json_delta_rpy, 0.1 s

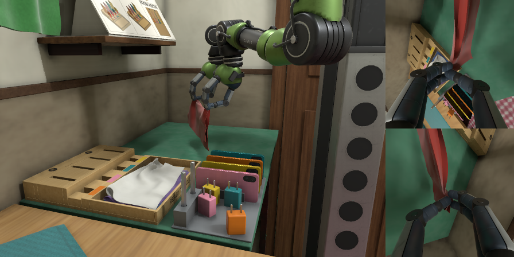R 360 -174 186, 54 20 -82, 77 28 57, 0, tips 0 -6 141, 12 5 146, -12 7 145. L 293 4 184, 53 20 -82, -77 -29 -57, 0, tips 0 -1 139, 12 -3 143, -12 -4 144. Base. Camera 200 932 350, 15 -96 -25, -99 -15 -1

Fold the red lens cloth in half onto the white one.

{"right": {"position": {"x": -0.4, "y": 0.2, "z": 0.2}}, "left": {"position": {"x": -0.4, "y": 0.2, "z": 0.1}}, "base": {"forward": -2.6, "left": 2.3, "turn_left": 0.9}}
